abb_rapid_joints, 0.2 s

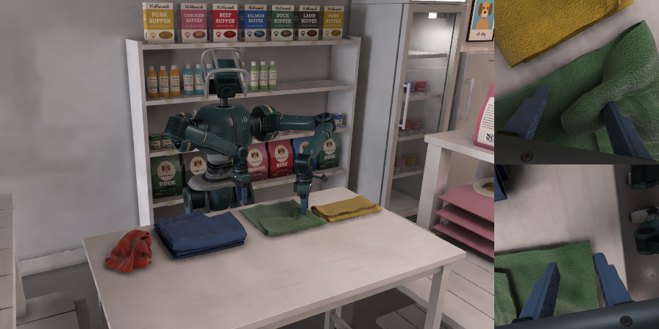R joints 111 22 -119 124 -92 63 9, 347 -58 961, 13 1 -99, -99 0 -13, 40. L joints 100 33 -115 93 -86 68 -73, 507 160 940, 8 1 -100, 75 -66 5, 63. Torso joints 431. Base. Camera 1919 -830 1723, -84 43 -33, 45 89 1
T_ROB_R: MoveAbsJ [111.3,21.8,-118.6,124.0,-92.1,63.1,9.3], vmax, fine, tool0;
T_ROB_R: g_MoveTo 40.2;
T_ROB_L: MoveAbsJ [100.3,33.0,-115.3,92.8,-86.2,68.3,-73.0], vmax, fine, tool0;
T_ROB_L: g_MoveTo 63.0;
Set_torso [430.9];
Set_base [0.0,0.0,0.0];

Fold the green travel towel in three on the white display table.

T_ROB_L: MoveAbsJ [102.9,35.0,-114.4,95.7,-85.1,70.3,-69.1], vmax, fine, tool0;
T_ROB_L: g_MoveTo 60.0;
Set_base [0.2,0.0,0.0];
